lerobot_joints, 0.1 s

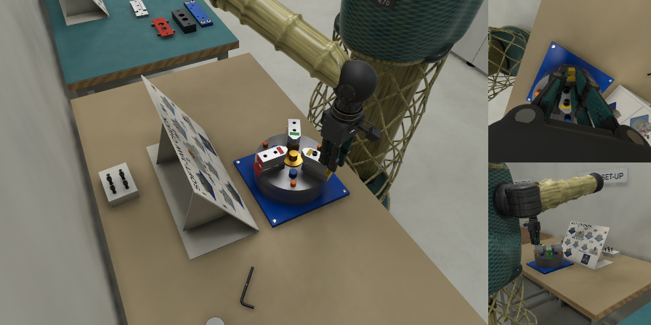R joints 98 20 69 113 89 70 17, 593 89 165, 1 0 -100, 97 -26 1, 17. Torso joints 805. Base. Camera 1197 246 832, -53 -37 -76, -58 81 1
{"j1.pos": 97.9, "j2.pos": 19.7, "j3.pos": 69.0, "j4.pos": 112.8, "j5.pos": 89.4, "j6.pos": 70.0, "j7.pos": 16.9, "grip.pos": 15, "t1.pos": 805.2, "forward.pos": 0.0, "left.pos": 0.0, "turn_left.pos": 0.0}

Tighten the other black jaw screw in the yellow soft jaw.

{"j1.pos": 97.9, "j2.pos": 19.6, "j3.pos": 68.9, "j4.pos": 113.0, "j5.pos": 89.5, "j6.pos": 69.9, "j7.pos": 10.6, "grip.pos": 15, "t1.pos": 804.5, "forward.pos": 0.0, "left.pos": 0.0, "turn_left.pos": 0.0}
